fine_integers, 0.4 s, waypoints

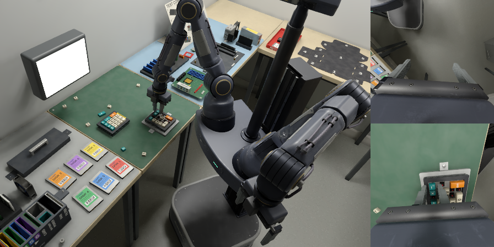R 274 -349 51, 0 -1 -100, -53 85 -1, 27. L 327 412 358, 0 0 -100, 0 100 0, 110. Base. Camera 707 623 1054, -37 -60 -71, -90 42 11
27437,-34872,5070,8734,-30158,97,2738,32653,41195,35761,1,-31394,15,11000,0,0,0

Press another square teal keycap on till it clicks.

27429,-34944,5583,8735,-30158,96,2438,32653,41198,35761,0,-31396,21,11000,7,4,2
